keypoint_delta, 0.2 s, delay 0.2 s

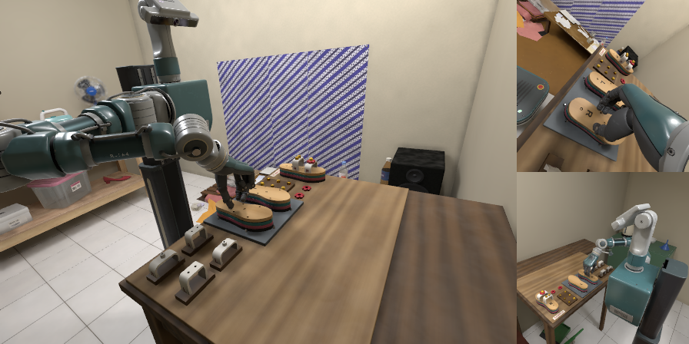R -85 311 561, 4 100 -2, 56 -1 83, 25, tips 15 25 125, 24 66 125, 7 65 126, -10 41 66, -21 39 60. Base. Camera 390, -3 39 92, 100 9 0

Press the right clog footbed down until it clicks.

R496502502499499510488500493t500506500i500497500m500497500r500499500l500500500
